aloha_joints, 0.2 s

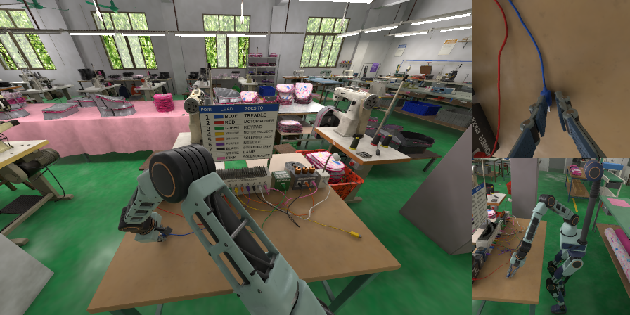R joints -40 50 17 93 -56 36 6, 464 420 32, 37 0 -93, -93 1 -37, 18. Torso joints 364. Base. Head -6 32. Camera 9 125 721, 84 -9 -53, -10 -99 0
[-0.698, 0.880, 0.289, 1.629, -0.977, 0.625, 0.106, 0.13, 0.364, 0.000, 0.000, 0.000, -0.102, 0.563]

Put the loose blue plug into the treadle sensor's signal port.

[-0.694, 0.881, 0.292, 1.627, -0.973, 0.626, 0.103, 0.13, 0.364, 0.000, 0.000, 0.000, -0.101, 0.561]
